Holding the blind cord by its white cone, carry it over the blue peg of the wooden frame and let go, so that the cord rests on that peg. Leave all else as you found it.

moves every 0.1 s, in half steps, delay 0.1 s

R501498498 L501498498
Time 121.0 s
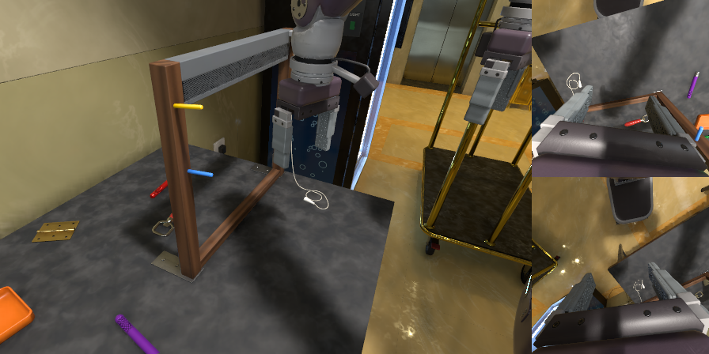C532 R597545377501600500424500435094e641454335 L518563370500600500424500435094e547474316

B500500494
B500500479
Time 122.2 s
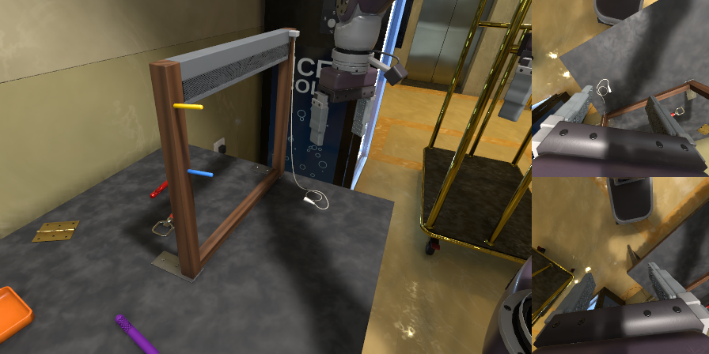C532 R616545379501600499412500453094e649454329 L538563390500600500412500453094e554474331

hold
L500514507500496500495
L496532517500492500483
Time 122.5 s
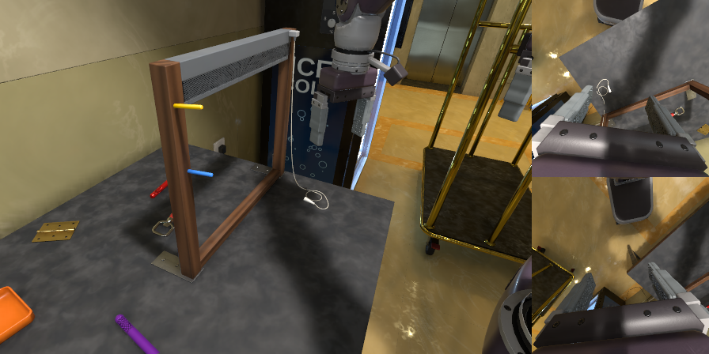C532 R616545379501600499412500453094e649454329 L538563390500600500412500453094e554474331

L496556528500486500500
L494572539500482500487
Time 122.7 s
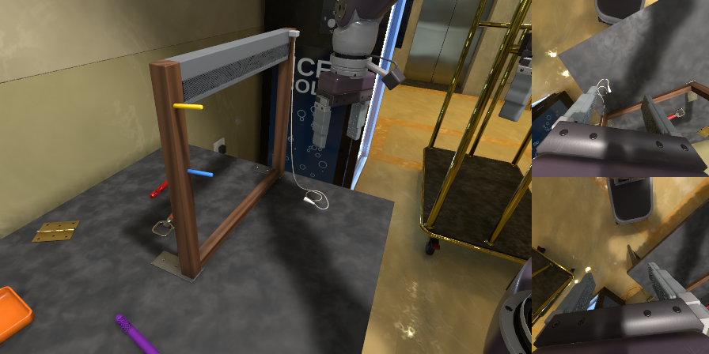C532 R616545379501600499412500453094e649454329 L537567391500600500413500451077e554476334

L494584543500478500500
L493590545502478501488
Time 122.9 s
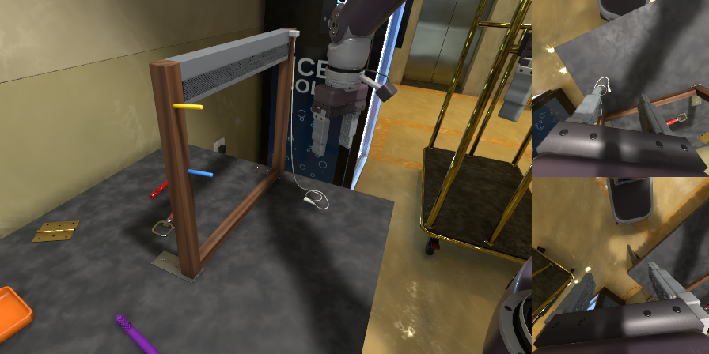C532 R616545379501600499412500453094e649454329 L537574396500600500416500445064e552482339

L493590548502478501500
L493590548502478501487
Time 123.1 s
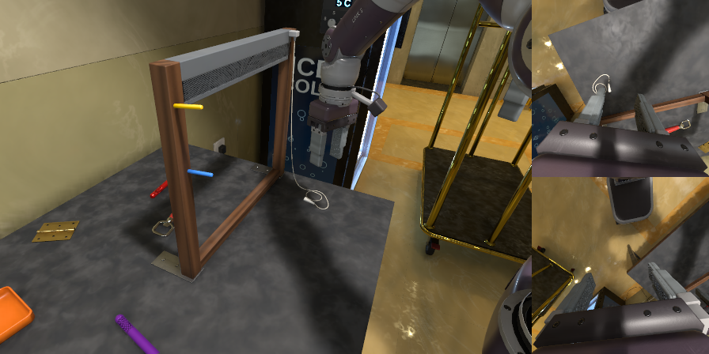C532 R616545379501600499412500453094e649454329 L536584401500600499421500438052e551489345

L493590545502478501500
L493590541504480500500
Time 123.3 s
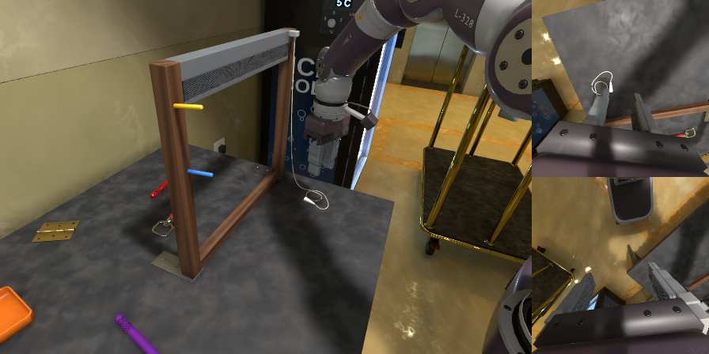C532 R616545379501600500412500453094e650454329 L535593406500600499427499432039e550499350

L496586533504484500500
L498578522502488501500
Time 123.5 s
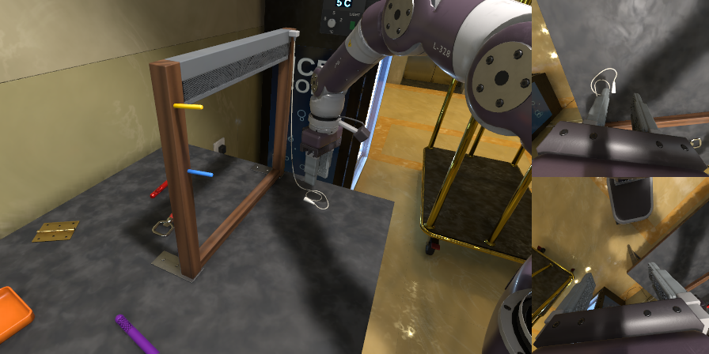C532 R616545379501600500412500453094e650454329 L534603411500600499432499427039e549509355

L498560515502490501500
L499542509
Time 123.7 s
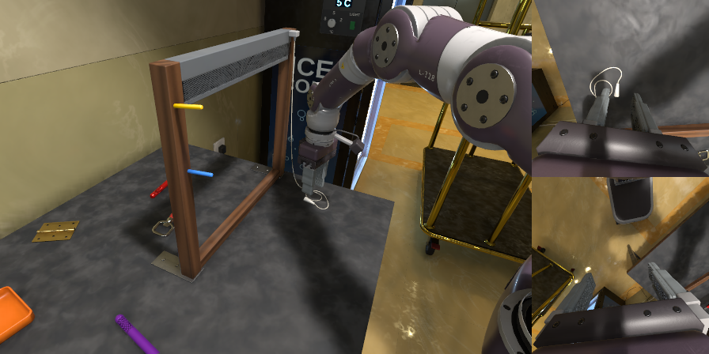C532 R616545379501600499412500453094e650454329 L534611413500600499435499424039e549517357

L501520503
L500506500
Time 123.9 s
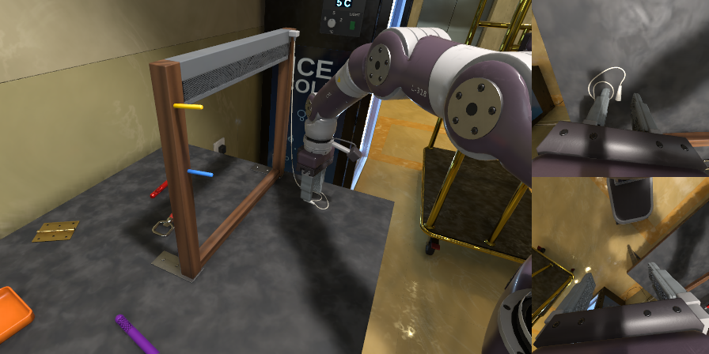C532 R616545379501600499412500453094e650454329 L534616414500600499437499422039e548522358

hold
hold
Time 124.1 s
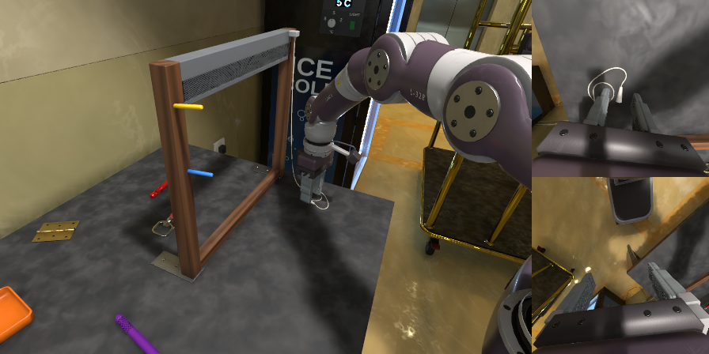C532 R616545379501600499412500453094e650454329 L534617415500600500437500422039e548523358

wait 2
L502496497
hold
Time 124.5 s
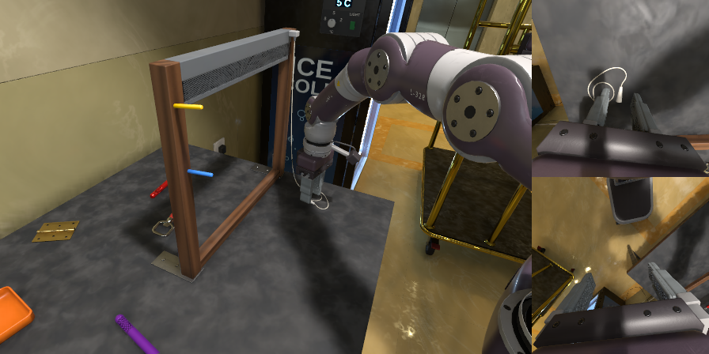C532 R616545379501600499412500453094e650454329 L534617415500600500437500422039e548523358

hold
hold
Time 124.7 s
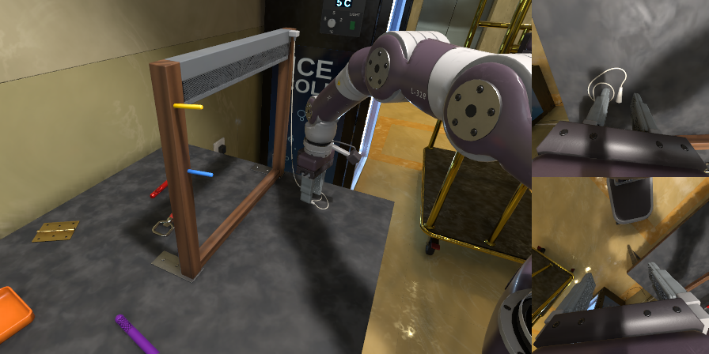C532 R616545379501600499412500453094e650454329 L534617415500600500437500422039e549523358

L499498497500498500485
L498502499
L497506498
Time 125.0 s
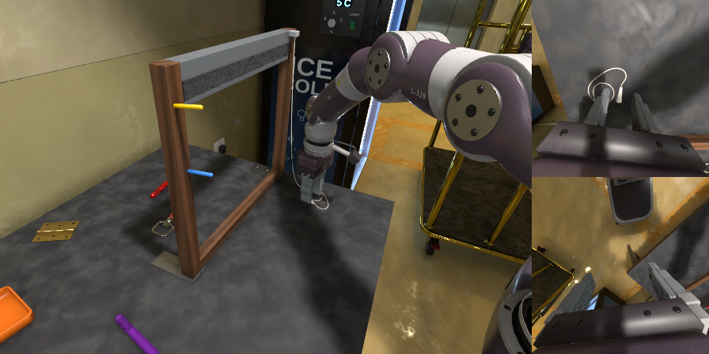C532 R616545379501600499412500453094e650454329 L534617415500600500438500422033e549523358

L497510498
L497510498500498500500
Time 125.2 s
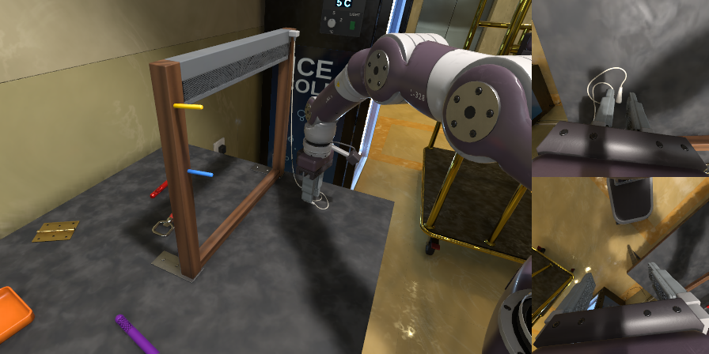C532 R616545379501600499412500453094e650454329 L533618415500600500438500422024e548523358

L498510499
L498508499
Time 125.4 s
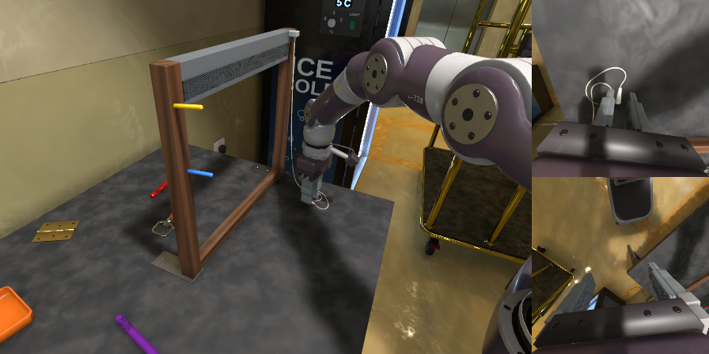C532 R616545379501600499412500453094e650454329 L533619414500600499438500421024e548525358

L501510498
L501510498
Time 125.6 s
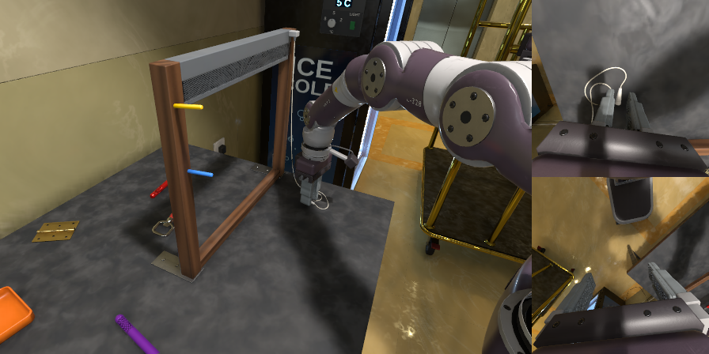C532 R616545379501600499412500453094e650454329 L533620415500600499439500421024e548526358

L501510498502498501500
L501498498500500500500
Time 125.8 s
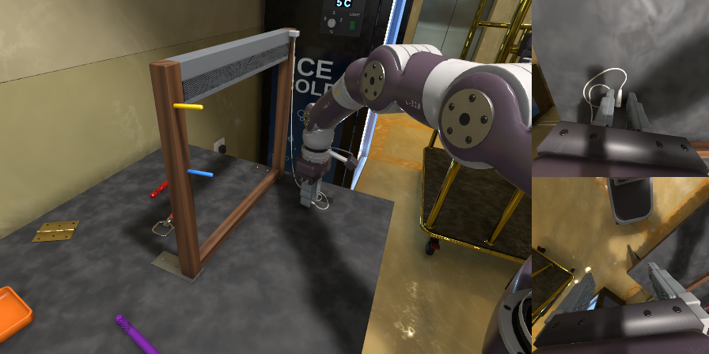C532 R616545379501600499412500453094e650454329 L533622415500600499439500421024e548527359

hold
L498500499500500500500
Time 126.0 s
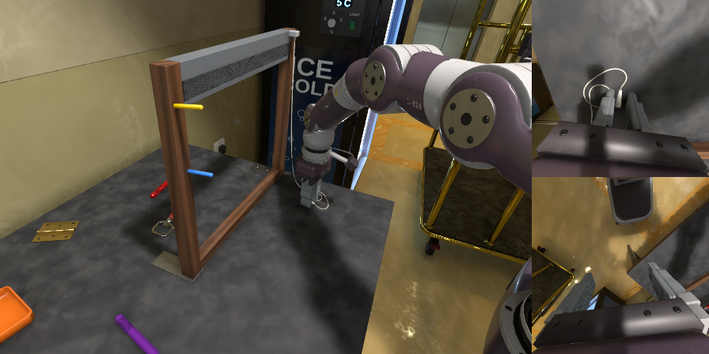C532 R616545379501600499412500453094e649454329 L533622414500600500439500421024e548527359

hold
hold
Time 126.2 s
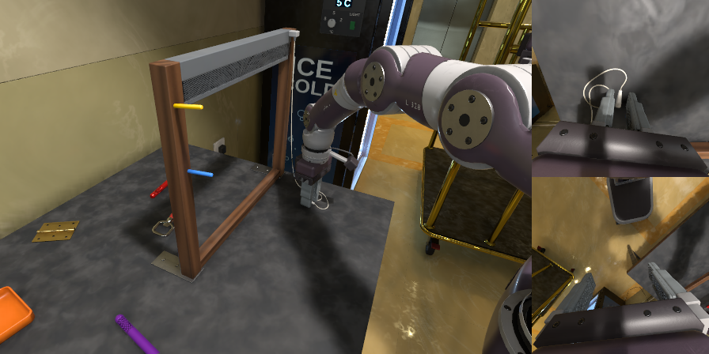C532 R616545379501600499412500453094e649454329 L533622415500600499439500421024e548527359

L501498498
L501498498500500500493
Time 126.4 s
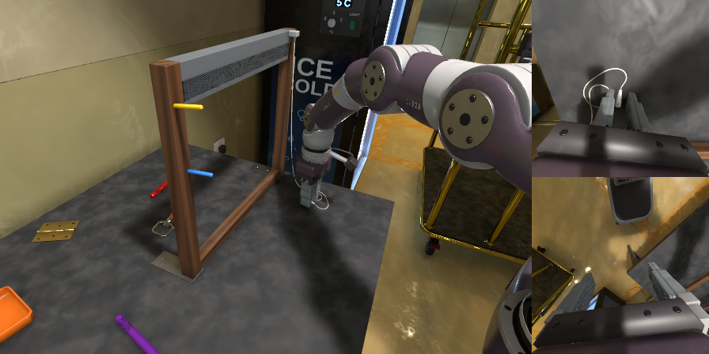C532 R616545379501600499412500453094e649454329 L533622415500600500439500421024e548527359

hold
L499498497500500500483
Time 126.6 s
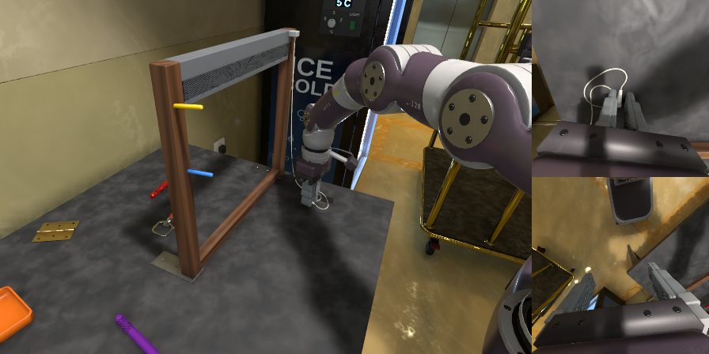C532 R616545379501600499412500453094e649454329 L533622415500600500439500421017e548527359

hold
hold
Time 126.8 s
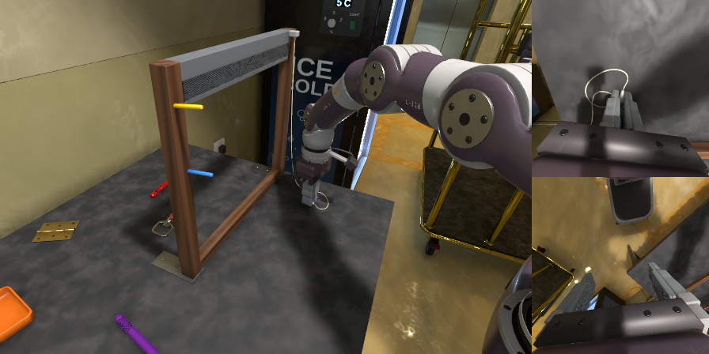C532 R616545379501600499412500453094e650454329 L533622415500600500439500421010e548527359

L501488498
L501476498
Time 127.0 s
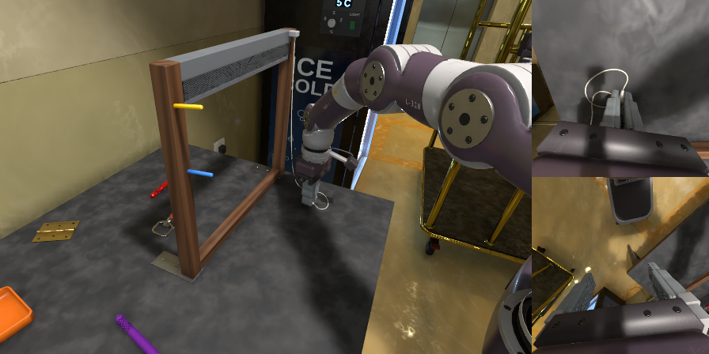C532 R616545379501600499412500453094e650454329 L533621415500600500439500421010e548527359

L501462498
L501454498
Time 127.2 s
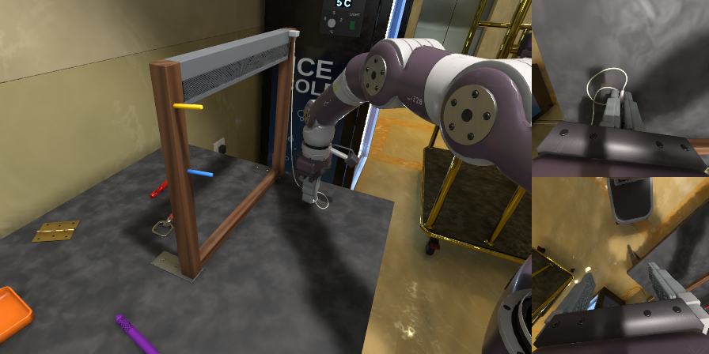C532 R616545379501600499412500453094e650454329 L533619415500600500439500421010e548525358

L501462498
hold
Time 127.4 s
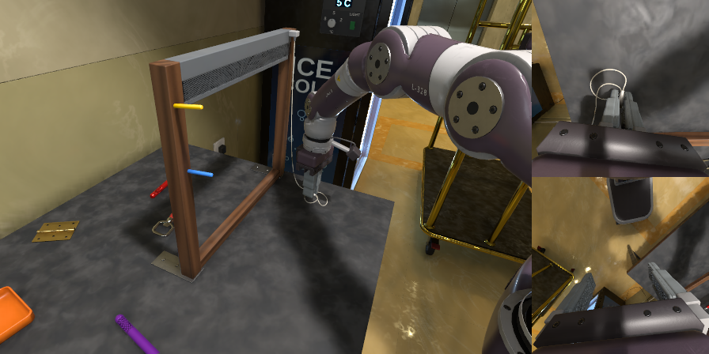C532 R616545379501600499412500453094e650454329 L533614415500600500439500421011e548521358

L499494497
hold
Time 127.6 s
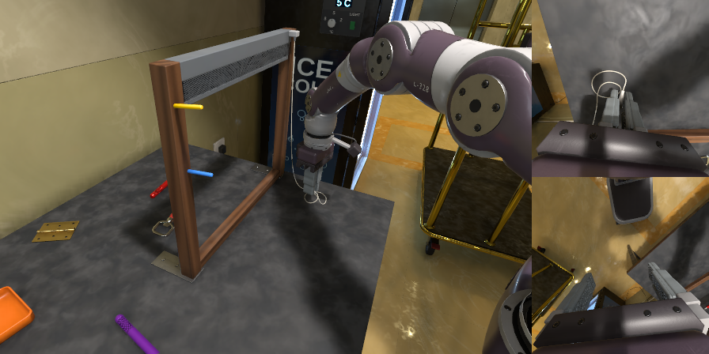C532 R616545379501600499412500453094e650454329 L533613415500600500439500421011e548520358

hold
L499496497502498501500
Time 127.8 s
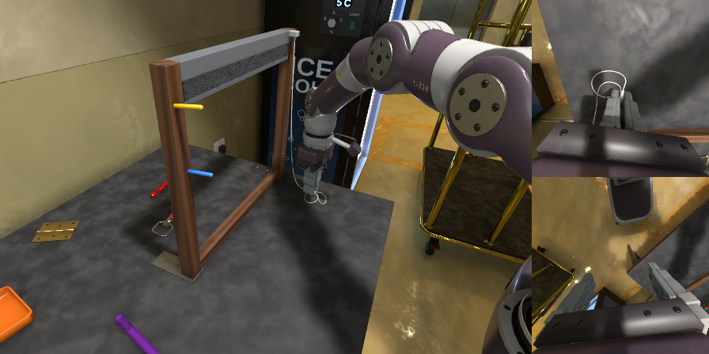C532 R616545379501600499412500453094e649454329 L533613415500600500439500421010e548519358

L495486492506496502500
L491474487512492503500
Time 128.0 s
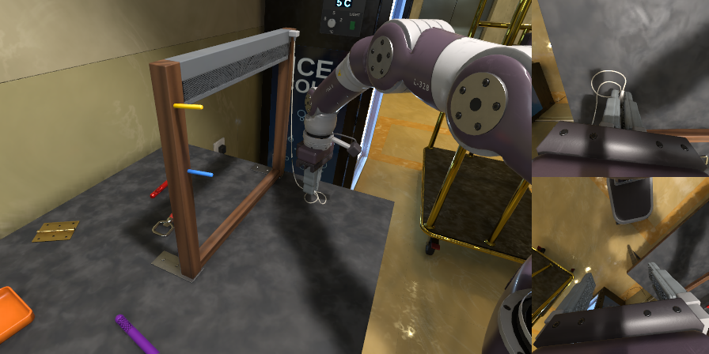C532 R616545379501600499412500453094e650454329 L533612414500600501439500420010e548519357

L481454481519486503500
L475440472526480505500
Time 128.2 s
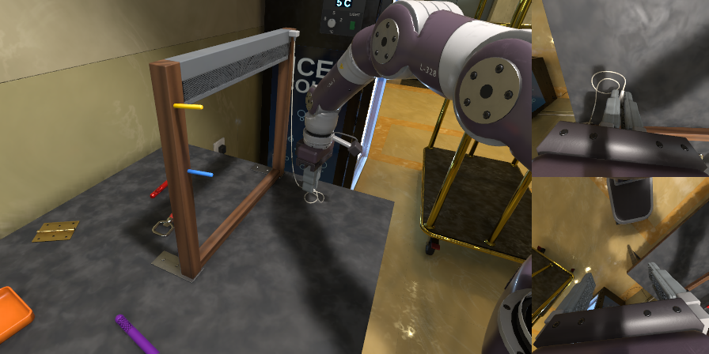C532 R616545379501600499412500453094e650454329 L532609413498600506442504418010e548514356

L468432465529478507500
L464432460528476508500
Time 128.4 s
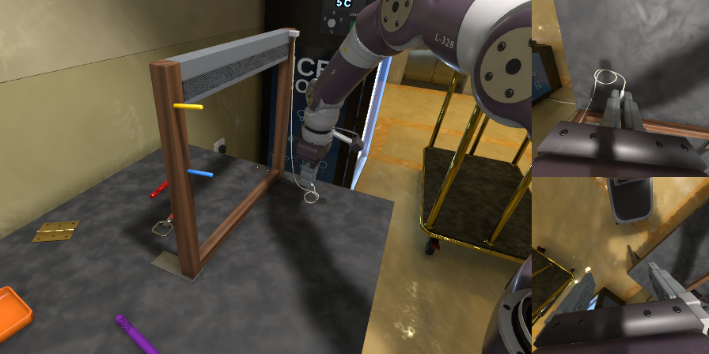C532 R616545379501600499412500453094e650454329 L529603410496599517449512415010e547504351

L463432457529476507500
L461434456529478507500
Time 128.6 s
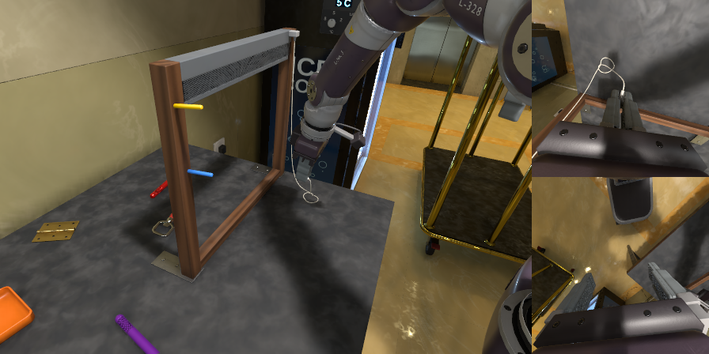C532 R616545379501600499412500453094e649454329 L525595406491596527456520413010e547494345

L458436454531478508500
L456436453530478509500
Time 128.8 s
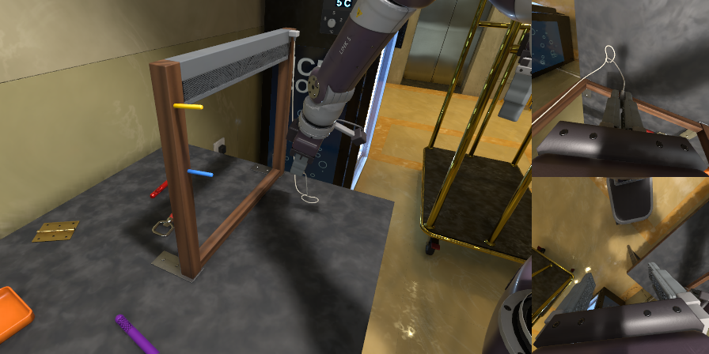C532 R616545379501600499412500453094e649454329 L520589401486592536462529412010e546487338

L455438452530478509500
L452438453530478509500
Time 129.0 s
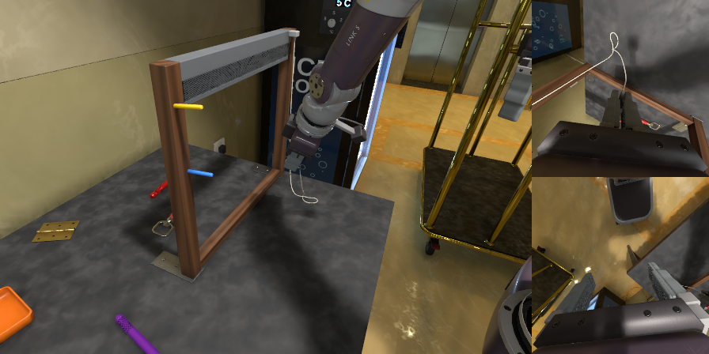C532 R616545379501600499412500453094e649454329 L516582397480587545468538413010e546480331

L451440450530478509500
L450442449530478509500
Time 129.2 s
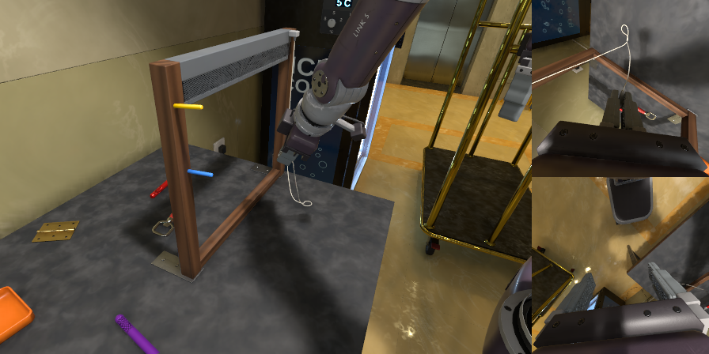C532 R616545379501600499412500453094e649454329 L511576392473581553474547416010e547476325

L448444448530478512500e500472452
L448448448529478514500e499478457
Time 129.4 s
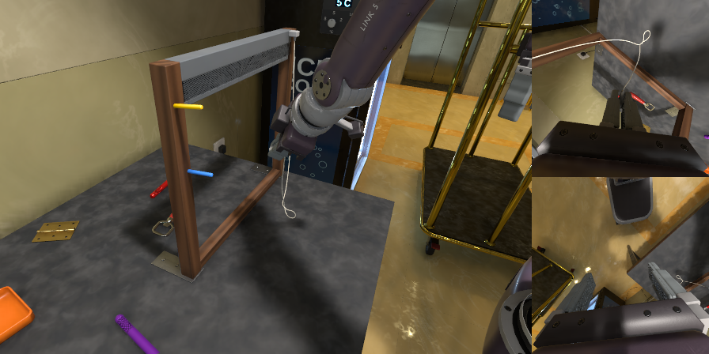C532 R616545379501600499412500453094e649454329 L506570386466573559479555419010e547472319

L447450445528476516500e500484460
L447452445528476516500e499492464
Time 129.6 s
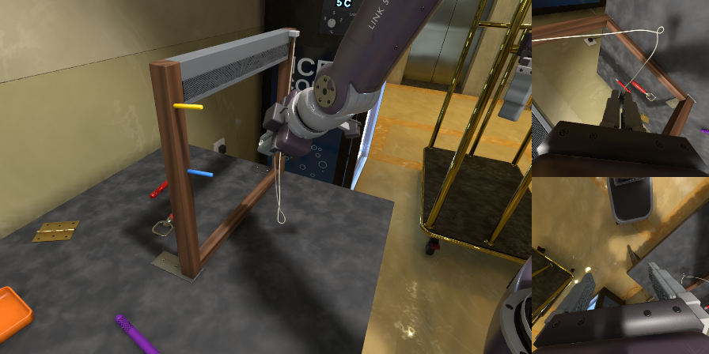C532 R616545379501600499412500453094e649454329 L501564381458565564482563424010e547470314

L446454444529478518500e495496471
L444462443527476517500e490500479
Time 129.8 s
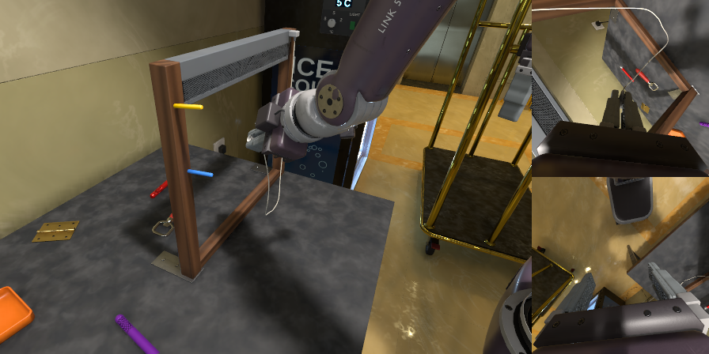C532 R616545379501600499412500453094e649454329 L495559375449555566484569430010e547468310

L442470439521472508500
L439478435517470499500
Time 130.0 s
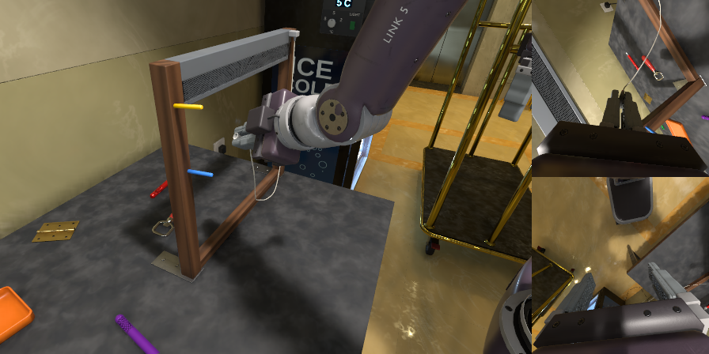C532 R616545379501600499412500453094e649454329 L489556369441546566486575435010e546468307

L445484434513470494500
L452490431510472492500
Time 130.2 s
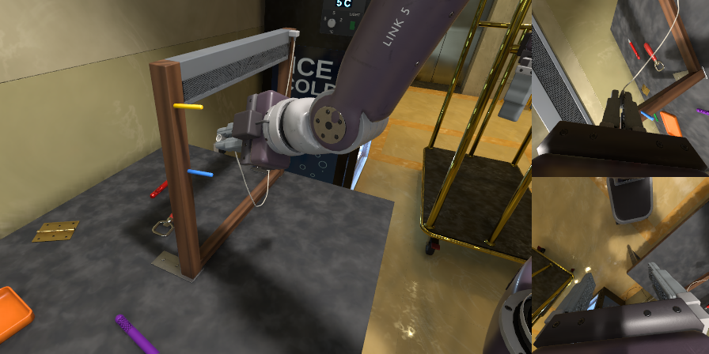C532 R616545379501600499412500453094e649454329 L483553362435543562494579439010e545468304

L458496433510472492500
L462502433510472492500
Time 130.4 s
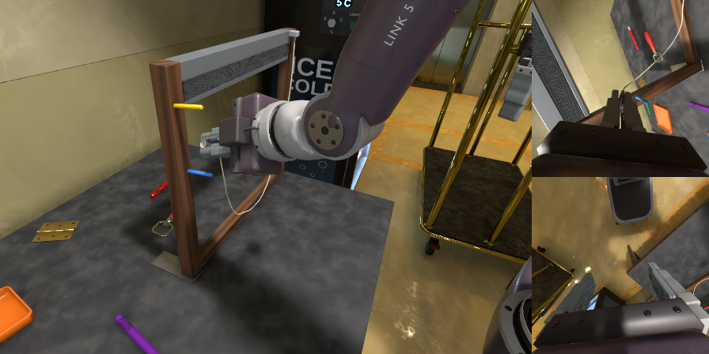C532 R616545379501600499412500453094e649454329 L478553355431543558502581442010e544467302

L465508435510474492500
L467514441513474491500
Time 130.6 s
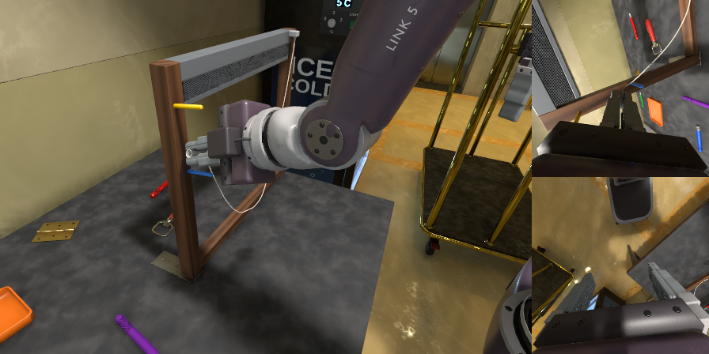C532 R616545379501600499412500453094e649454329 L475553348427543552510583446010e543467300

L472534451516476489500
L479552463518476487500
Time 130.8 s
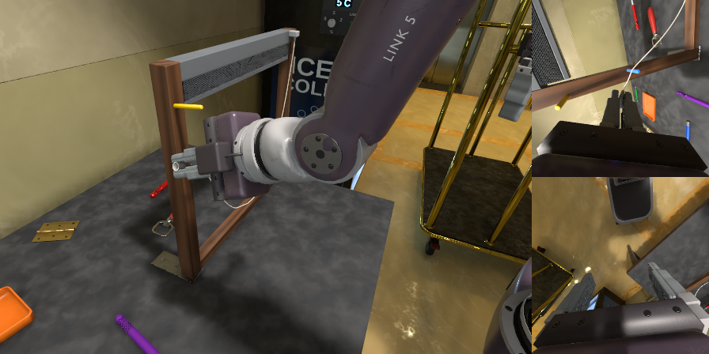C532 R616545379501600499412500453094e649454329 L471555342424543548517586451010e542468298

L487562473519478486500
L492564483521480485500
